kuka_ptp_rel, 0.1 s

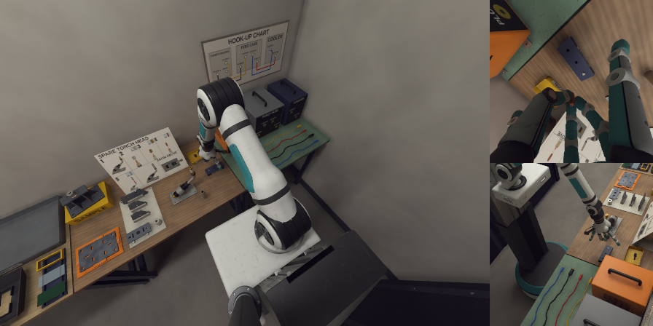R joints -6 49 103 0 13 -88, 644 57 163, 27 2 -96, -7 100 1, 4, tips 0 -10 146, 95 -31 143, 7 9 147, -6 7 147, -94 -31 143. Torso joints 892. Base. Camera 5 153 1006, 49 -27 -83, -48 -88 0

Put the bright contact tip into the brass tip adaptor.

PTP_REL {A1 -0.78, A2 -2.30, A3 1.73, A4 -0.01, A5 -0.11, A6 -8.01}
GRIP(0.0)
